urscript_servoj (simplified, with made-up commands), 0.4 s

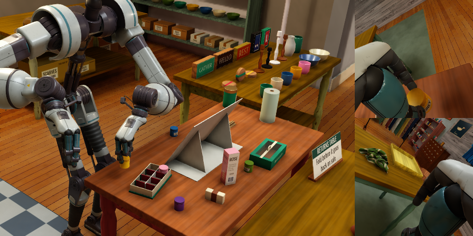R joints -12 77 32 121 34 -62 54, 614 -608 253, 27 -21 -94, 88 -35 33, 30, tips 21 23 153, 22 93 155, 8 54 93. L joints 64 2 -58 98 47 -77 -4, 569 -299 107, 0 -3 -100, -25 97 -3, 18, tips 22 -30 153, 23 -83 155, 9 -54 80. Torso joints 509. Base. Camera 1599 -1420 1039, -52 73 -44, 80 60 6
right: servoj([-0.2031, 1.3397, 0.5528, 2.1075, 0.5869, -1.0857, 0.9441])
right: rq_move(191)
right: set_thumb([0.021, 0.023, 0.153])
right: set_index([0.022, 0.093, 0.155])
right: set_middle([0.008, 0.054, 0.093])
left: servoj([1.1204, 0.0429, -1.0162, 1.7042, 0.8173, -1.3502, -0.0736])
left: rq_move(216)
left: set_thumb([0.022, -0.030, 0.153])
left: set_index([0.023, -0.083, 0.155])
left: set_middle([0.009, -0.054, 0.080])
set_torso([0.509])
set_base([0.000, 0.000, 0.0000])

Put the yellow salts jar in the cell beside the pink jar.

right: rq_move(190)
right: set_thumb([0.021, 0.022, 0.153])
right: set_middle([0.009, 0.054, 0.093])
left: servoj([1.0992, 0.0445, -0.9862, 1.7642, 0.5993, -1.4070, 0.2096])
left: rq_move(248)
left: set_thumb([0.023, -0.041, 0.151])
left: set_index([0.025, -0.073, 0.153])
left: set_middle([0.009, -0.055, 0.079])
set_base([0.000, 0.000, 0.0001])
